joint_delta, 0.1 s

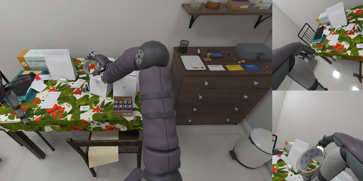R joints 21 31 1 102 -28 -37 21, 764 -419 295, 71 22 -67, 70 -30 64, 90, tips 15 -9 140, 24 97 141, 6 96 140, -9 36 58, -23 35 52. L joints -7 23 26 90 125 -54 -129, 584 -3 389, 0 0 -100, -100 0 0, 114, tips 15 24 137, 21 -109 141, 4 -109 141, -13 -110 136, -28 -111 118. Torso joints 539. Camera 31 -60 837, 50 -51 -70, -72 -70 0

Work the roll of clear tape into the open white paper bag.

R556475480490360504514485t501515501i499492500m500493499r500499500l500500500
